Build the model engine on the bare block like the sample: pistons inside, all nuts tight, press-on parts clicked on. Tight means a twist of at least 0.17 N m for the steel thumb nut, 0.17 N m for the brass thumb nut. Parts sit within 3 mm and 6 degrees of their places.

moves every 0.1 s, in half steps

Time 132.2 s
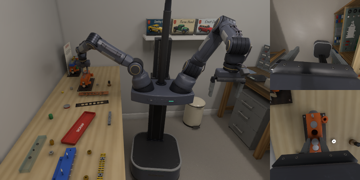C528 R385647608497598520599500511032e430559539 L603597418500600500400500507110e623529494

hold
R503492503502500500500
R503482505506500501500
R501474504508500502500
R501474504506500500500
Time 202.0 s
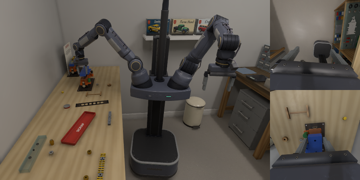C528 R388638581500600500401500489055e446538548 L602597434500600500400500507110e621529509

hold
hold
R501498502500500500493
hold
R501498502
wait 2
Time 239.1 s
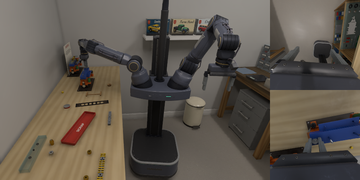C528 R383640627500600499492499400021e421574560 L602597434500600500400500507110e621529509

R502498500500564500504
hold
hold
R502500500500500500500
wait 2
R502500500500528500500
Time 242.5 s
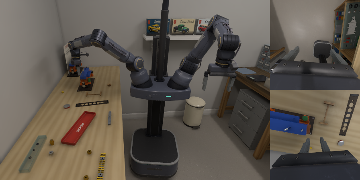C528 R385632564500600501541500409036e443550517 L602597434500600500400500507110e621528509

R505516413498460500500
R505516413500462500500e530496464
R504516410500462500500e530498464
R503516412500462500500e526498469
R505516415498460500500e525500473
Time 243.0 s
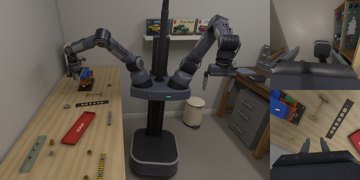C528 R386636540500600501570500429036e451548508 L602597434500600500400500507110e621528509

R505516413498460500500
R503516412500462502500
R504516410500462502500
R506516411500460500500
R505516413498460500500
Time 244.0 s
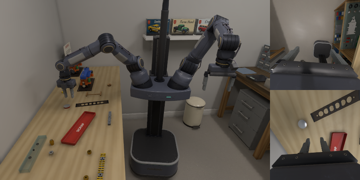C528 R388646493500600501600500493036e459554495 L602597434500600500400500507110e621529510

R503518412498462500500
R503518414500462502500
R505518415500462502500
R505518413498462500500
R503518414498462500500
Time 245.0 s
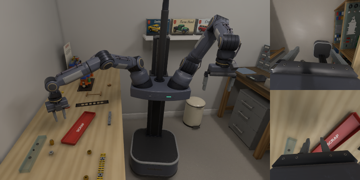C528 R390656445500600500581500559036e455576484 L602597434500600500400500507110e621528510

R503514431500468500500
R504508451500478500500
R502502476498488500500
R502498492
hold
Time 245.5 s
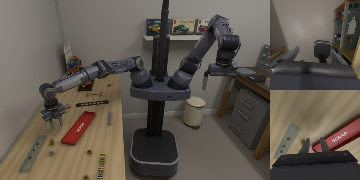C528 R390659434500600500569499572036e449589484 L602597434500600500400500507110e621528510

hold
hold
hold
B504501500
B515503500
B530506501
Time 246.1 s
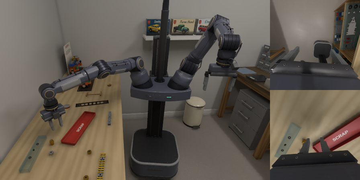C528 R391658431500600500569500572036e450589481 L602597431500600500400500507110e621528507

B544509502
B552511502
B553511501
B548510501
B538508501
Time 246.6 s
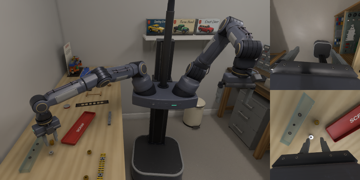C528 R395659405500600500569499573036e454589455 L606597406500600500400500506110e625528482

B523505501
hold
hold
hold
hold
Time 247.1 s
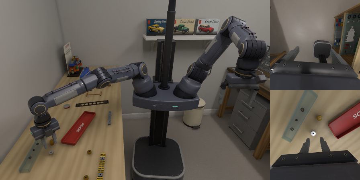C528 R396658400500600500569500573036e455588450 L607597402500600500400500506110e626528477

hold
hold
hold
hold
hold
hold
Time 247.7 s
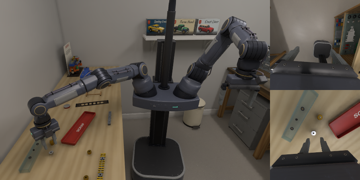C528 R396659399500600500569500573036e455589449 L607597401500600500400500506110e626528477

R495518505
R490538508
R488550507
R491548504500502502500
R495544503
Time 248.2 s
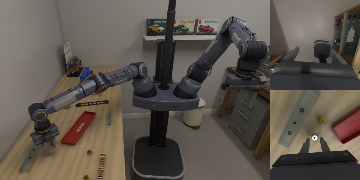C528 R393668400500600500569500573036e452597451 L607597401500600500400500506110e626528477

R500536502
R503520503
hold
hold
R501496502500500500495
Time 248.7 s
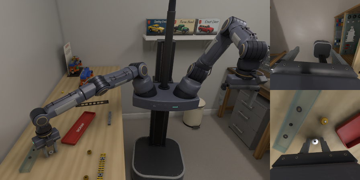C528 R393674400500600500569500572036e451600451 L607597401500600500400500506110e626528477

hold
hold
hold
hold
R503498503498500500495
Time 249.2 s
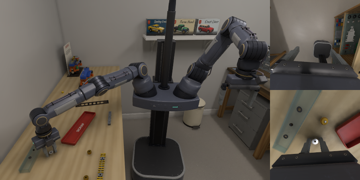C528 R393673400500600500569500572031e451600451 L607597401500600500400500506110e626528477

hold
R501496502500500500495
hold
R501498504500500500495
R503498503
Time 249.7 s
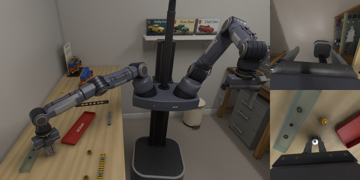C528 R393673400500600500569500572020e451600451 L607597401500600500400500506110e626528477

hold
hold
R501498502500500500495
hold
hold
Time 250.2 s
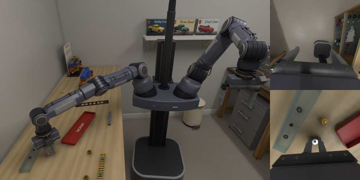C528 R393673400500600500569500572020e450600451 L607597401500600500400500506110e626528477

hold
R503480513500496502500
R501460527500490502500
R501446554500480500500
R501450581500470500500
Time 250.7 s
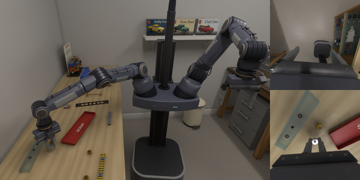C528 R392666408500600500561500579020e454588450 L607597401500600500400500506110e626528477

R501456595500464500500
R503466597502462500500e516422518
R501474597502462499500
R498478598502462499500
R500480601500462500500
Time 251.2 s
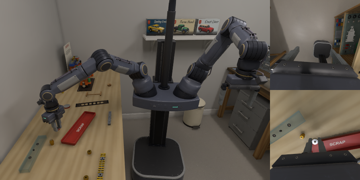C528 R392659430500600500534500594020e458566456 L607597401500600500400500506110e626528477

R500480601500462500500
R500480599500462500500
R498480598502462500500
R499480597500464500500
R498480598500462498500
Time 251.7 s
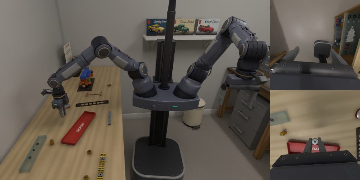C528 R391654458500600499498501600020e456553470 L607597401500600500400500506110e626528477

R500480599500462500500
R501480597500462500500
R501480597502462500500e495474546
R498480598502462500500e495478544
R499480597500462500500
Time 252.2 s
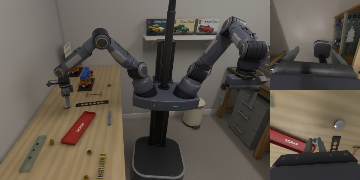C528 R390649484500600500463500593020e453545484 L607597401500600500400500506110e626528476

R499480597500464500500
R499480597500464500500
R500482599500462500500
R501482597500462500500
R501480597502464500500
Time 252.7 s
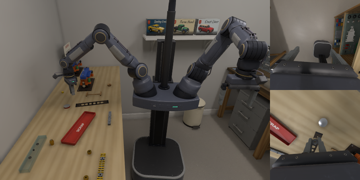C528 R389645509500600500434500575020e452540497 L607597401500600500400500506110e626528476

R498480598502462500500
R499480597500462500500
R499482597500462500500
R500480599500462500500
R498480598500462500500
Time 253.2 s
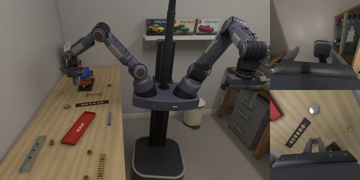C528 R389640535500600500413500549020e450540507 L607597401500600500400500506110e626529476

R499480597500462500500
R499482597500462500500
R499482597500464500500
R500482599500462500500
R500480599500462502500
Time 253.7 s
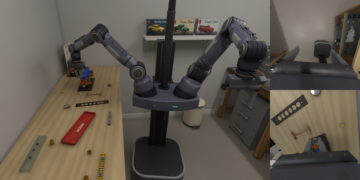C528 R388636560501600500401501516020e445543517 L607597401500600500400500506110e626529476

R501482597500462502500
R499482595502464500500
R499486578502470500500
R501488556500478500500
R502492532500488500500
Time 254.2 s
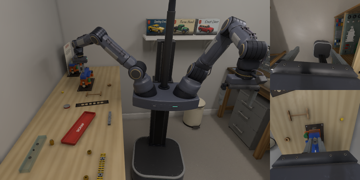C528 R387632580500600500401501490020e441549528 L607597401500600500400500506110e626529476

hold
R502498500
hold
R502500500
R504512501
R506526501e490510498
